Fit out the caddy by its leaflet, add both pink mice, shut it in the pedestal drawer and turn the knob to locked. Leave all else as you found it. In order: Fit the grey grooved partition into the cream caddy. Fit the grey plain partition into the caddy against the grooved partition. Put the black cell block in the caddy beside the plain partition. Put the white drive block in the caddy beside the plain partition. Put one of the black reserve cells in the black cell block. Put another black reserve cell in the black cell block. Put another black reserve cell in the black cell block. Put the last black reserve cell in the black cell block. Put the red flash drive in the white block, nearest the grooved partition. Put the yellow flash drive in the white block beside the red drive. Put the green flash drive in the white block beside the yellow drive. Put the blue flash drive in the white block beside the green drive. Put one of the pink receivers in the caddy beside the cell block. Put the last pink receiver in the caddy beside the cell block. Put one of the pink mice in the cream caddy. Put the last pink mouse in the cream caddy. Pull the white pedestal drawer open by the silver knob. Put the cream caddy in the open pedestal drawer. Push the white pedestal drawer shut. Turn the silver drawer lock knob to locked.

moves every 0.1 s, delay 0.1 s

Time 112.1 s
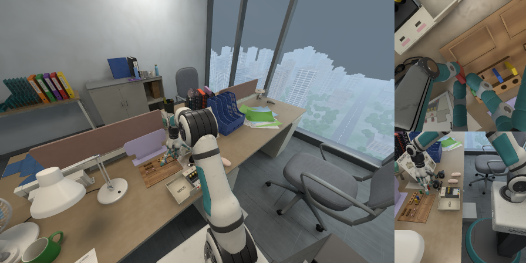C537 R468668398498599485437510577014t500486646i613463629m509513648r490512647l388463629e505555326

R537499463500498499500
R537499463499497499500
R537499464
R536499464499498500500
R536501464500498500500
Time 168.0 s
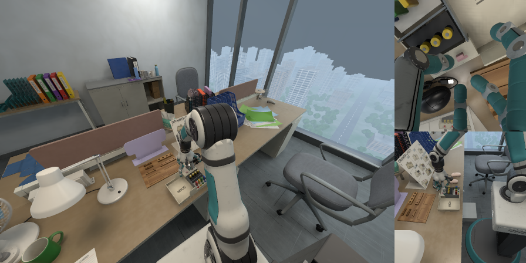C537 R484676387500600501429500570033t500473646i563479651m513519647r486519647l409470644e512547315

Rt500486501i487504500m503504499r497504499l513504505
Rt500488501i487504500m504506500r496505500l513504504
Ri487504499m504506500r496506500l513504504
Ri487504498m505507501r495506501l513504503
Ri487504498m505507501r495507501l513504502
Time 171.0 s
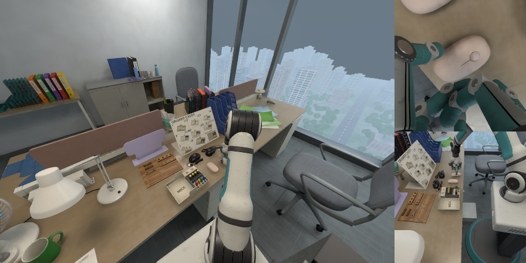C537 R554687415500600500567500574082t500455647i479507598m530541647r470541647l509503624e538561336

Ri501499496l507502490
R499499498
hold
R499498499
hold
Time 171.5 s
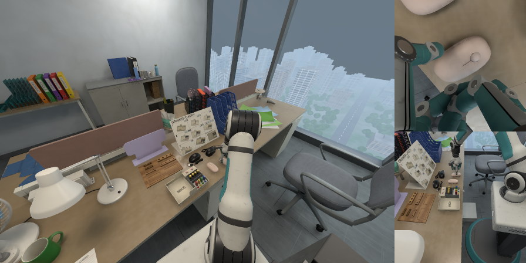C537 R554687415500600500567500574082t500455647i480507591m530541647r470541647l514504618e538561336

hold
hold
R500506500
R500512501
R500515500
R500516500
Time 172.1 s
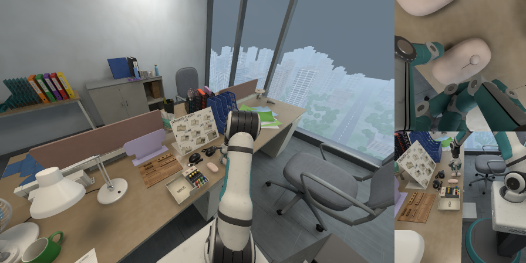C537 R554689416500600500567500574082t500455647i480507591m530541647r470541647l514504617e538563338

R500515499500501500500
R500512499
R500506499
hold
hold
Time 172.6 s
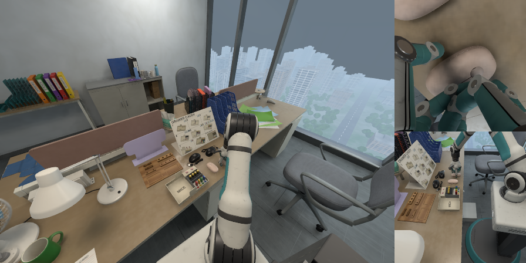C537 R554697416500600500567500574082t500455647i480507591m530541647r470541647l514504618e539566341

hold
Rt500512500m495493500r506492500
hold
Rm495493500r506492500
Rm496495500r503495500
Rt500502500r503496499
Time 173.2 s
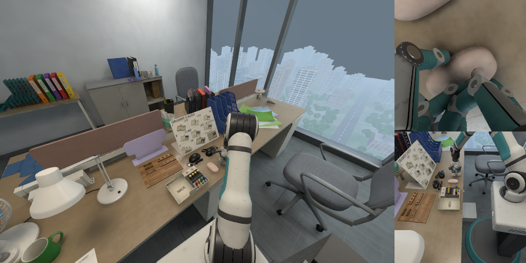C537 R554697416500600500567500574063t500466647i480507591m525534647r475534647l514504617e539566341

Rt500504499m498497499r504494498
Rt500506498m497496499r505492497
Rt500508497m497494499r505491497
Rt500510496m496494499r505490497
Rt500511495m497493499r505490497
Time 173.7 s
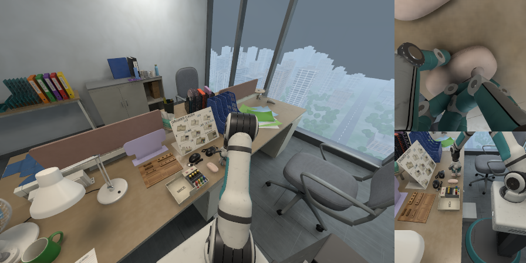C537 R554697416500600500567500574059t500466647i480507591m523532647r477532646l514504617e539566341

Rt500513494
hold
R500497499
R500487499
R500475499
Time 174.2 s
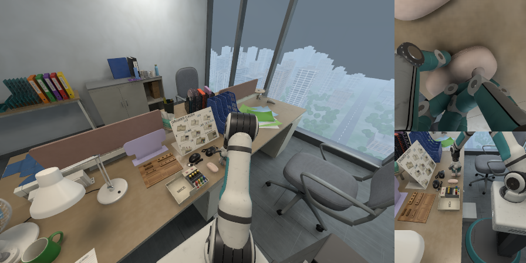C537 R554696415500600500567500574059t500467646i480507591m523532647r478532647l514504618e539566341

R500463499
R498458498500498500500
R491460493500491500500
R484467486500484500500
R478480481500479500500
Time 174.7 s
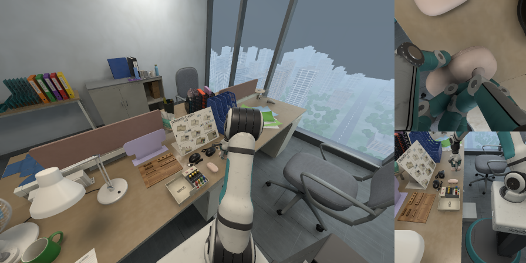C537 R550675413500600501557500582059t500467646i480507591m523532647r478533647l514504617e535555329

R474493478499476500500
R474499478499475500500
R474499479500475500500
R474499478500475500500
R474499477500475500500
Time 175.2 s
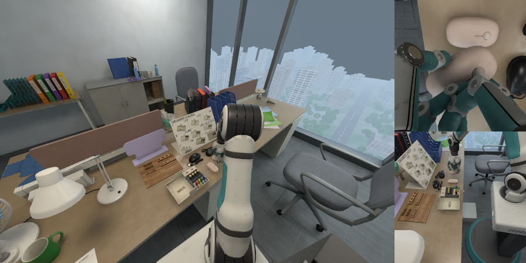C537 R536674401501600500513500599059t500467646i480507591m523532647r478533647l514504617e529548321

R474499478500475501500
R474499478500475501500
R475499478500475500500
R474499478500474500500
R474499478499474500500
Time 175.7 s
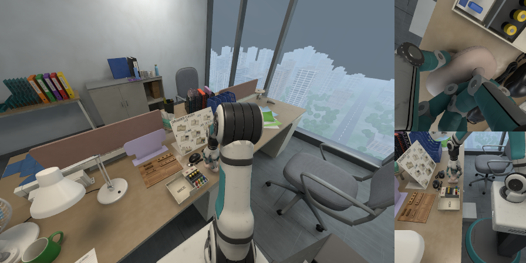C537 R523674391500600501470499595059t500467646i480507591m523532647r478533647l514504617e525545314

R475499478499475500500
R475499478500475501500
R474498478500475501500
R474499478500475500500
R475499478500475500500
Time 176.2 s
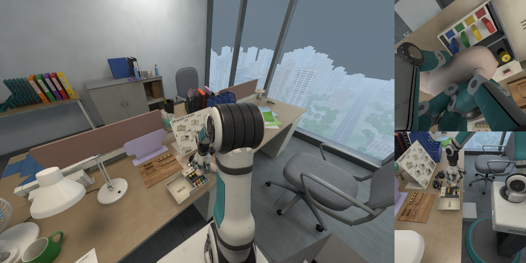C537 R507674378500600501425500566059t500467646i480507591m523532647r478533647l514504617e521541304

R475499479499475501500
R475499479499475501500
R475499478500475500500
R474499478500475500500
R475500478500475501500
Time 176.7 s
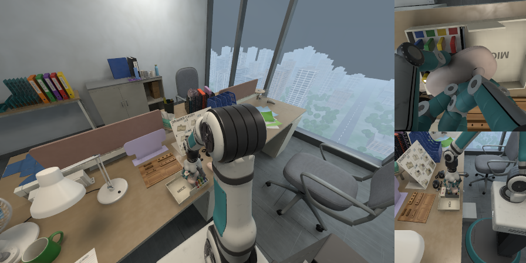C537 R492674366501600500403501523059t500467646i480507591m523532647r478533647l514504617e518539298

R476503480500476501500
R481516483499480500500
R486529488499486500500
R493530494500493501500
R499523498500498501500
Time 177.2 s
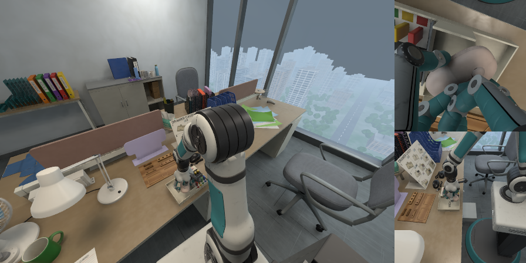C537 R483683358501600500400501492059t500467646i480507591m523532647r478533647l514504617e514540300

R501511499
R501502500
hold
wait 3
R502500500
hold
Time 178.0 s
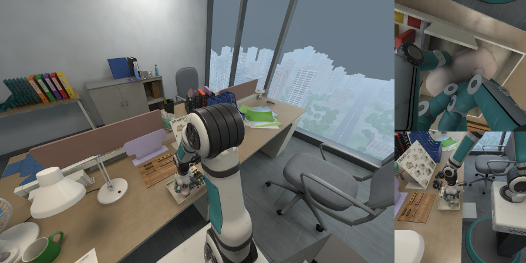C537 R483687358500600500400500491059t500467646i480507591m523532647r478533647l514504617e511542305

hold
R501499500
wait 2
R501504500
R500510500
R500513500
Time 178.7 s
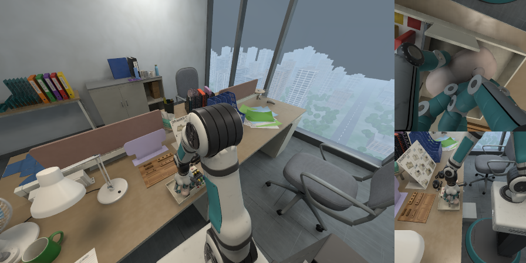C537 R483689358500600500400500491059t500467646i480507591m523532647r478533647l514504617e511543306

R500513499
R501511499
R501509499
hold
R501500500
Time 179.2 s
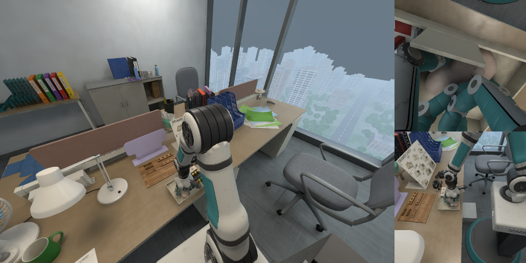C537 R483695358500600500400500491059t500467646i480507591m523532647r478533647l514504617e508546311

hold
hold
Rt500497500m505506500r495506500
Rt500495500m505507500r495507500
Rt500494500
R501500499t500496500m503505500r496505500
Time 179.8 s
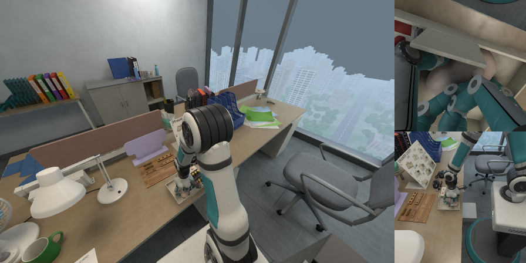C537 R483695358500600500400500491069t500464646i480507591m526537647r474537647l514504617e508546312

Rm501501500r499501500
Rm500499499r500499500
hold
Rt500500501
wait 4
R501486500
R501473500
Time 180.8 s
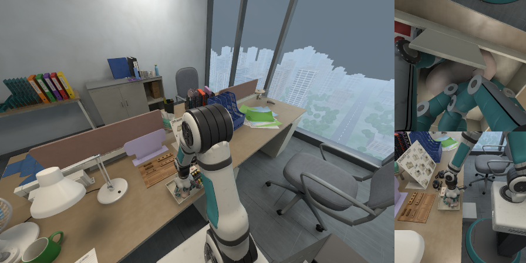C537 R483695358500600500400500491073t500461647i480507591m527538647r473538647l514504617e509545310

R501462499500501500500
R502458501500503500500
R509464507500512500500
R516474514500522500500
R519486518499528500500
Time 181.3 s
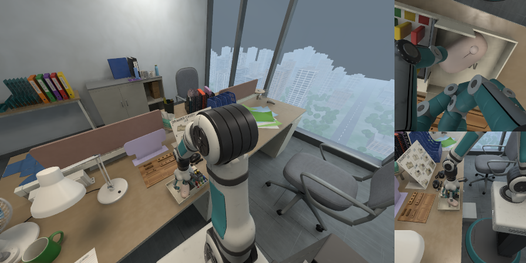C537 R484677360500600500400500500073t500461647i480507591m528538647r473538647l514504617e516539298

R520495520499530500500
R521500519500531500500
R521500519501531500500
R522500519500531499500
R521499519500531499500
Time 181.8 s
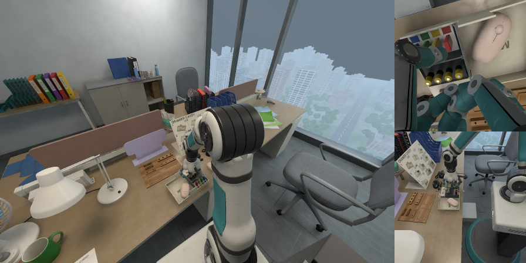C537 R495674370499600500416499554073t500461647i480507591m528538647r473538647l514504617e518540301

R521499519500531500500
R521500519500531500500
R521500519500531500500
R521499519501530500500
R521499519501530499500
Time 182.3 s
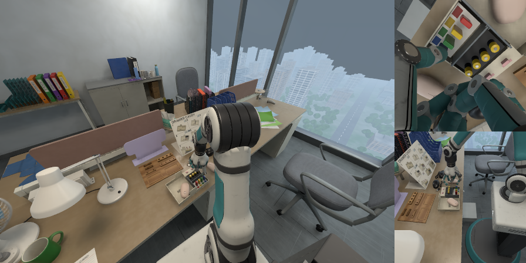C537 R507674382499600499467500594073t500461647i480507591m528538647r473538647l514504617e521543309

R521500518500531499500
R521499519500531500500
R521499519500531500500
R521499519501531500500
R521499518501531500500
